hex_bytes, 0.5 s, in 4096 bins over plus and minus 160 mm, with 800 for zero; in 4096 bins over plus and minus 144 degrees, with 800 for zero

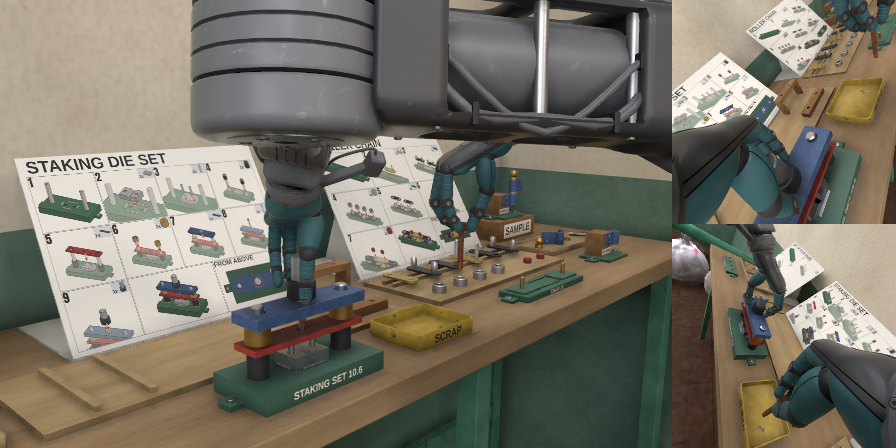R 184 179 970, 1 100 0, -100 1 -6, 5, tips 15 37 124, 21 56 125, 3 59 125, -12 52 122. L -41 230 820, 0 100 0, 17 0 -99, 45, tips 15 -17 124, 21 -77 126, 4 -77 125, -13 -77 122. Base. Camera 354, 0 18 98, 100 0 0

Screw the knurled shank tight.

800800800800800800FFF8008008008008008008008008008008008008117E9802804804556886800800800800800800800800800800800800800800800
